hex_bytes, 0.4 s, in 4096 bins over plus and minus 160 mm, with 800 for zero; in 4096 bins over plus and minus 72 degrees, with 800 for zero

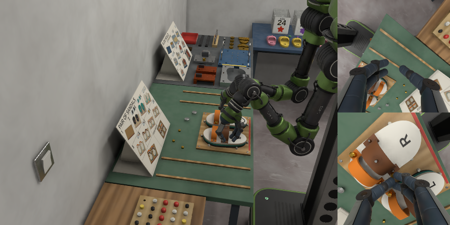R 301 1049 1521, 0 100 0, 74 0 -67, 0, tips 0 -6 144, 12 8 147, -12 3 145. L 247 909 1159, 0 100 0, -94 0 -33, 23, tips 0 20 145, 12 -19 147, -12 -19 146. Base. Camera 1139, 0 56 83, 100 0 0

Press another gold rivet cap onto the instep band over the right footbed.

8097FA875800800800FFF800800800800800800800800800800800800800800800D24800800800800800800800800800800800800
